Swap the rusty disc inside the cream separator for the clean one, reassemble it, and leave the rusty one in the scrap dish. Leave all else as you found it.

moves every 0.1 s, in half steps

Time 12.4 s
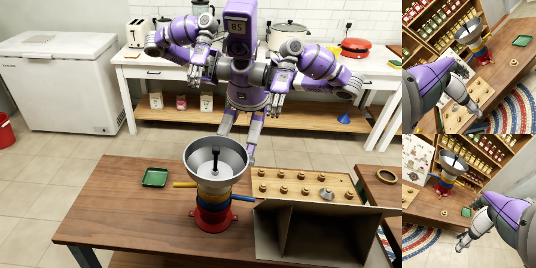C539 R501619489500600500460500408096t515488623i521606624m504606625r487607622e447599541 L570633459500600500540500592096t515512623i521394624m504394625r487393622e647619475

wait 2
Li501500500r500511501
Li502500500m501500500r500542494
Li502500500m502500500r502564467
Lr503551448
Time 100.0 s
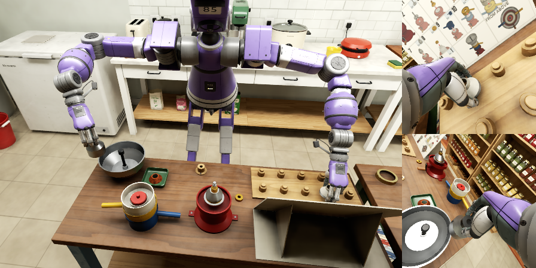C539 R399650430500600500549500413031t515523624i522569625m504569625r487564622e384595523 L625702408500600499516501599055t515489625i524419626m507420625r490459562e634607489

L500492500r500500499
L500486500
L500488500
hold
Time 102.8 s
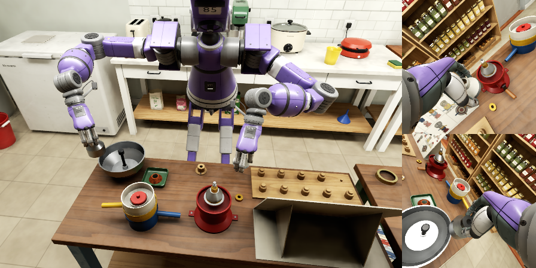C539 R399650430500600500549500413031t515523624i522569625m504569625r487564622e384595523 L532654402499600499535501594054t515489625i524419626m507420625r490459561e612621454

L421494449500536500500e441500447
L427498446500536500500
L429500444498536502500
L431506448498534502500
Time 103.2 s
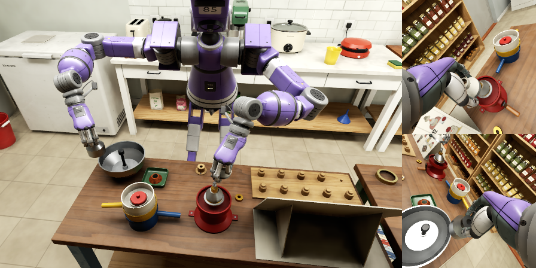C539 R399650430500600500549500413031t515523624i522569625m504569625r487564622e384595523 L517653392499600499557501582054t516489625i523419626m507420625r490459561e598621443

L454528465498522500500
L479552483500512500500
L496556494
Rt500515496i499490497m501495498 L502546500
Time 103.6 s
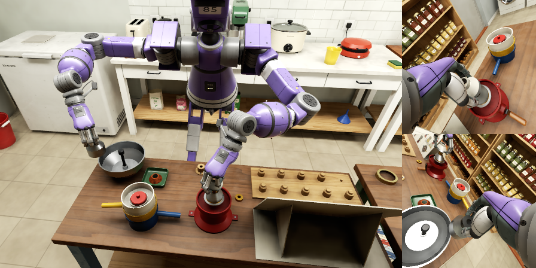C539 R399650430500600500549500413031t515523624i522569625m504569625r487564622e384595523 L510663387499600500566501575054t516489625i523419626m507420625r490459561e592625441

L502526500
hold
Lt499497500i500502500m500502500
hold
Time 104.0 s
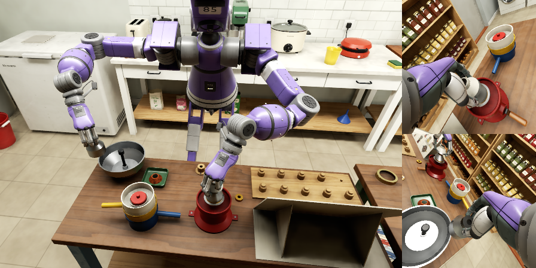C539 R399650430500600500549500413031t514523624i521568625m505569625r487564622e384595523 L511665386499600499566501575054t515489625i523419626m507420626r490459561e592627442

L500502502
L500512502
Rt502516497 L502520500
L502520500
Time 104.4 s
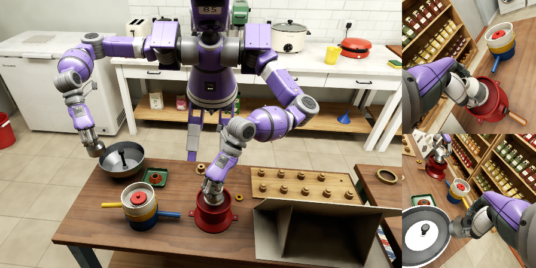C539 R399650430500600500549500413031t514523624i521568625m505569625r487564622e384595523 L511668387499600499566501575054t515489625i523420626m507420626r490459561e592628442

L500516500
L500516500
L500514500
L500514500
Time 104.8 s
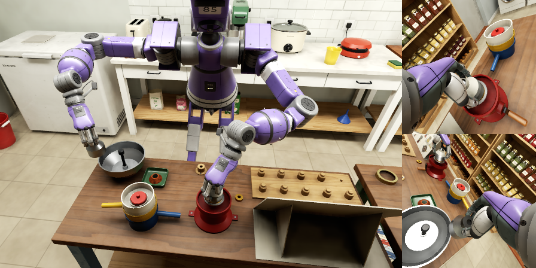C539 R399650430500600500549500413031t514523624i521569625m505569625r487564622e384595523 L511672387499600499566501575054t515489625i523420626m507420626r490459561e592629443

L500514500
hold
Rt503516496
hold
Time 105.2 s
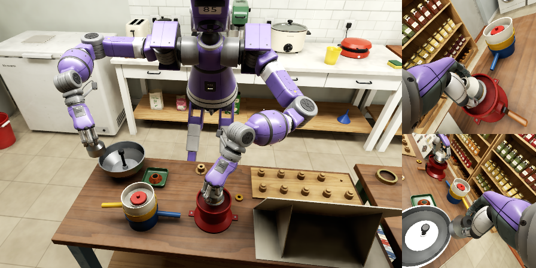C539 R399650430500600500549500413031t515523624i521569625m505569625r487564622e384595523 L511673387499600499566501575054t515489625i523420626m507420626r490459561e592630443

hold
Lt500498500i500501500m500501500
Lt500501500i500501500m500501500
Li500499500m500499500
Lt500502500i500498500m500498500
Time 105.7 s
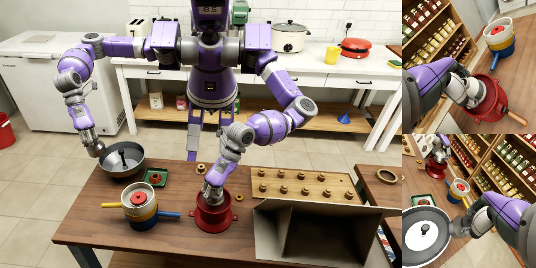C539 R399650430500600500549500413031t516523624i521569625m505569625r487564622e384595523 L511673387499600499566501575056t514490625i524419626m507419626r490459561e592630443

Lt500502500i500497500m500497500
Lt500503500i500496500m500497500
Li500496500m500495500r500500502
Lr500501503
Lr500501504
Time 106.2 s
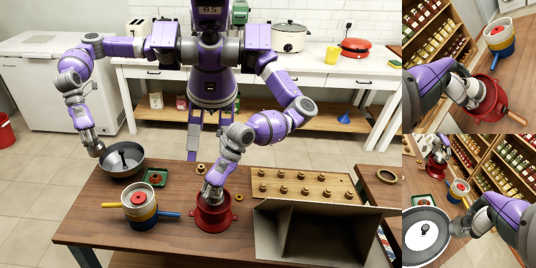C539 R399650430500600500549500413031t516523624i521569625m505569625r487564622e384595523 L511673387499600499566501575064t514493625i524414626m507413626r490460564e592630443

hold
L500488500e504490496
L500468500e506480494
L500446500
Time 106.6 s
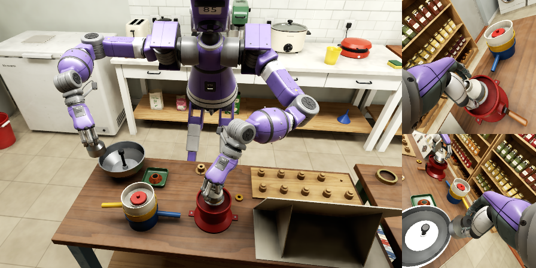C539 R399650430500600500549500413031t516523624i521569625m505569625r487564622e384595523 L511668387499600499566501575065t514493625i524414626m507413626r490460565e592628443

L502428502
L517434515
L544456533
L567486548
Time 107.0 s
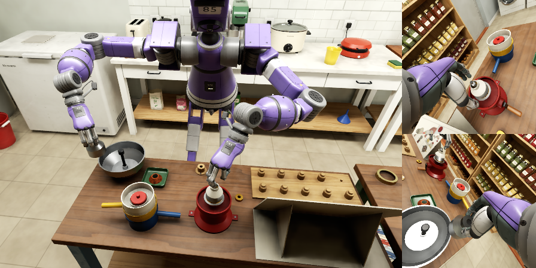C539 R399650430500600500549500413031t516523624i521569625m505569625r487564622e384595523 L517657391499600499566501575065t514493625i524414626m507413626r490460565e597623443

L577506555
L576522558502500500500
Rt500515497 L571536556
L559556543502500498500e554498557
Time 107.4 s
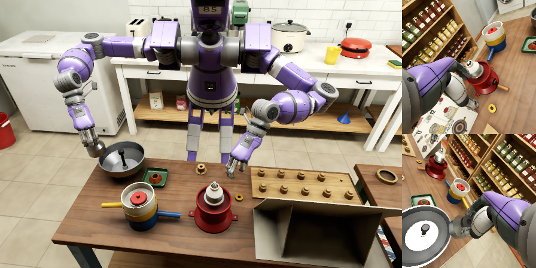C539 R399650430500600500549500413031t515523624i521569625m505569625r487564622e384595523 L533663404499600499565501576065t514493625i524414626m507413626r490460565e614622457

L538578526e528508538
L519592513e510522525
L506600506e497534516
L500598502e489538509
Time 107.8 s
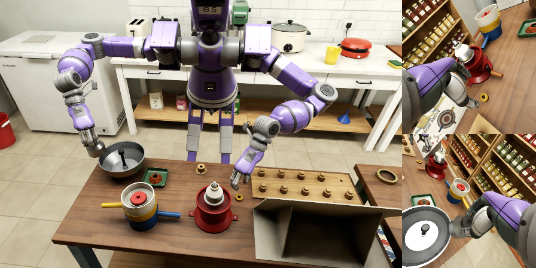C539 R399650430500600500549500413031t514523624i521569625m505569625r487564622e384595523 L537683406500600500566500575065t514493625i524414626m507413626r490460565e617626463

L500594500
Rt502516496 L500578500
L500558500
L500534500500500500500
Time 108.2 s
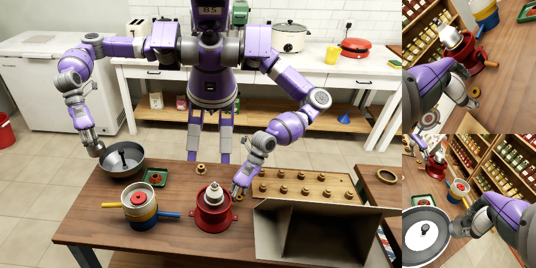C539 R399650430500600500549500413031t515523624i521569625m505569625r487564622e384595523 L537698406500600500566500575065t514493625i524414626m507413626r490460565e614633465

L500514500
hold
hold
hold
R502476500 L502508498i500501500m500503500
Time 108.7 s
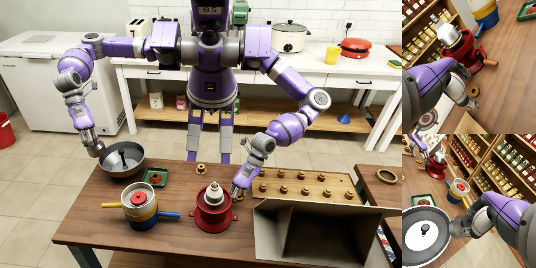C539 R399650430500600500549500413031t515523624i521569625m505569625r487564622e384595523 L537699406500600500566500575065t514493625i524414626m507413626r490460565e614634465

R508452498 L504514498t501494500i500507500m500509500
R533444486 L502514500t501490500i500510500m500507500
R565454474 L500512500i500504500m500506500
R588472467 L500512500t500497500i500504500m500504500
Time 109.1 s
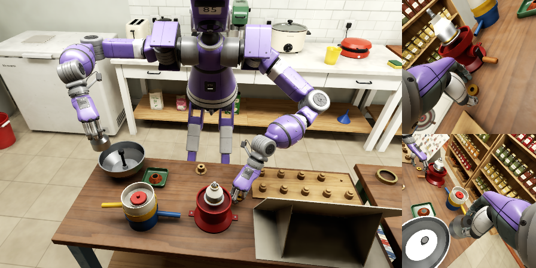C539 R407640428500600500549500413031t515523624i521569625m505569625r487564622e384596520 L537702406500600500566500575049t515485625i524422626m507421626r490460565e613635465

R596490462 L500512500t500502500i500501500m500501500
R598498460 L500512500t500494499i500506499m500504499
R600500460 L500510500t500498500i500501500m500501500
R600500462e513526423 L500506500t500494499i500503499m500504499
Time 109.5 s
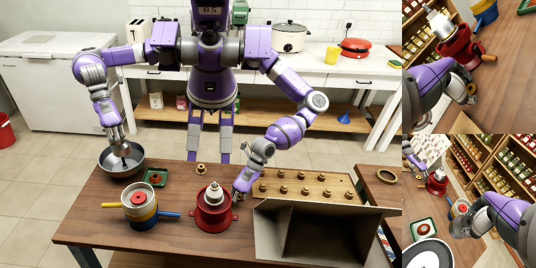C539 R431639418500600500549500413031t515523624i521569625m505569625r487564622e385604505 L537705406500600500566500575042t515482625i524425625m507424625r490460565e613636465

R600498462e521522417 Lt500501500i500498500m500499500
R602498462 Li500499500
R602500462
R600500460
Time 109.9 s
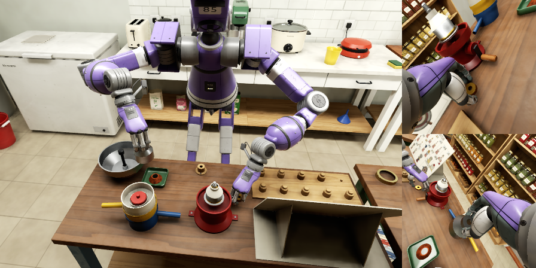C539 R453639409500600501549501413031t515523624i521569625m505569625r487564622e391609486 L537705406500600500566500575044t515482624i524424625m507424625r490460565e613636465

R600500460
R600500462
R600500462
R598498462
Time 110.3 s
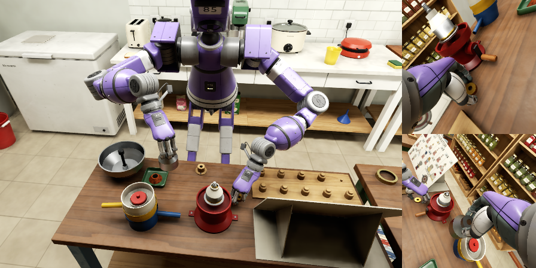C539 R475639401500600501549501413031t515523624i521569625m505569625r487564622e404613467 L537705406500600500566500576044t515482624i524424625m507424625r490460565e613636465

R600498462e570498430
R602498462
R600500462
R600500462
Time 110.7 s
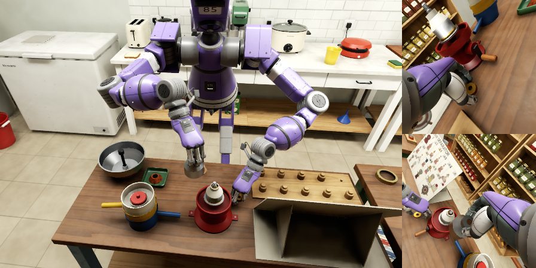C539 R497639392500600501549501413031t515523624i521569625m505569625r487564622e421613452 L537705406500600500566500576044t515482624i524424625m507424625r490460565e613636465

R596502462
R570522472
R547546483t503516496i499491498m500495498
R520558493498500498500e512524501
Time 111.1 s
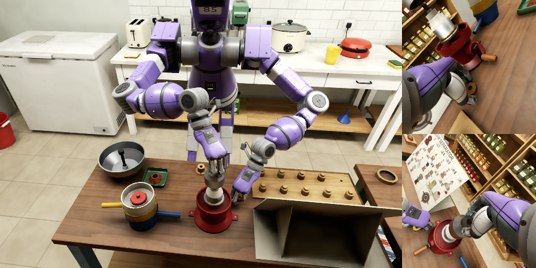C539 R511646387500600501549501413031t516523624i521569625m504569625r487564622e436615445 L537705406500600500566500576044t515482624i524424625m507424625r490460565e613636465

R504558498
R498544500
R498532500
R498522500
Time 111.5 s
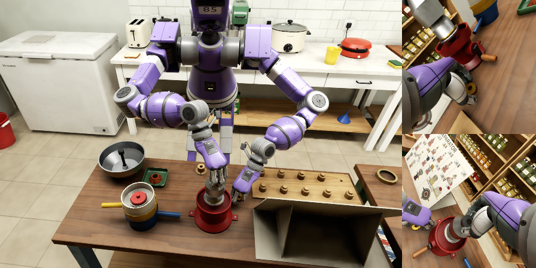C539 R511655387500600500549500413031t516523624i521570625m504569625r487564622e436619447 L537705406500600500566500575044t515482624i524424625m507424625r490460565e613636465

R498522500t500515497i500490498
R500522500
R500522500
R500520500
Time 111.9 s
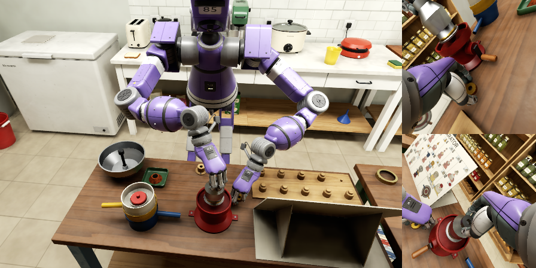C539 R511660387500600500549500413031t515523624i521569625m504569625r487564622e436622448 L537705406500600500566500575044t515482624i524424625m507424625r490460565e613636465

R500520500
R500520500
R500518500
R500510500
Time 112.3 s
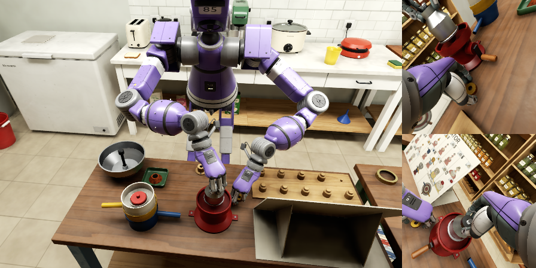C539 R511664387500600500549500413031t515523624i521569625m504569625r487564622e436624449 L537705406500600500566500576044t515482624i524424625m507424625r490460565e613636465

hold
hold
R500500500t500508499i499495499m500498500 Lt500494500i500506500m500505500
Rt501500500i500499500m500499500 Lt500489500i500511500m500511500
Rt500499500i500501500m500501500r500501500 Lt500496500i500501500m500502500
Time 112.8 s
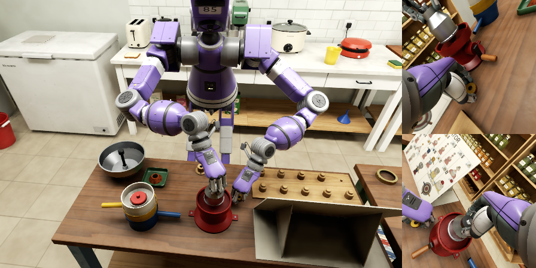C539 R511664386500600500549500413033t515522625i521570626m504570625r487564622e436625449 L537705406500600500566500576030t515476625i524431626m507431625r490460565e613636465

Rt500499500i500502500m500502500r500502500 Lt500492498i500503499m500504499r500499499
Rt500498500i500502500m500503500r500503500 Lt500501500i500504500m500504500r500500501
Rt500498500i500503500m500503500r500504500 Lt500497500i500504500m500503500r500500501
Rt500492500i500508500m500508500r500513500 Lt500493498i499504499m500504499r500500498
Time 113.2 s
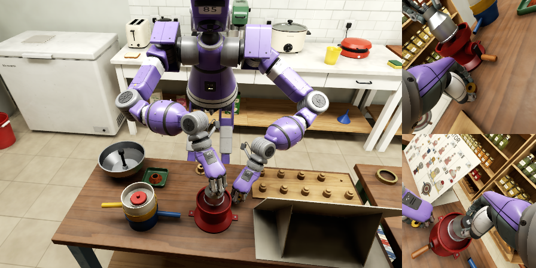C539 R511664387500600500549500413039t515519625i521573626m504573625r487568622e436625449 L537705406500600500566500576027t515474624i524433625m507433625r490460566e613636465

Rt500491500i500510500m500509500r500515500 Lt501485496i499504498m499504498
Rt500493500 Lr500500497
Li499506499m500506498r500500497
Ri500501500
